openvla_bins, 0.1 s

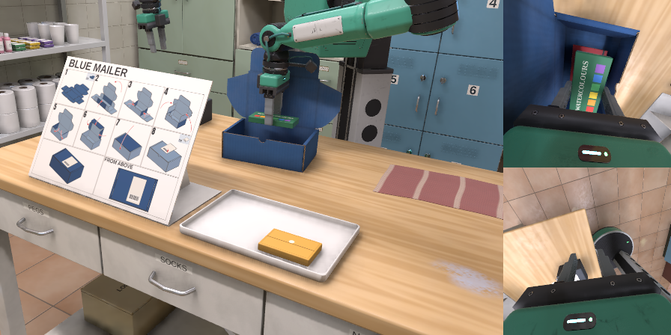R -330 -425 1643, 9 89 44, 56 -41 72, 40. L 57 -135 1248, -4 92 38, -36 35 -87, 57. Base. Camera 468, 4 -92 -39

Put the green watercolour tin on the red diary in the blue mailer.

128 128 128 128 128 128 93 128 141 135 128 128 128 115 128 128 128
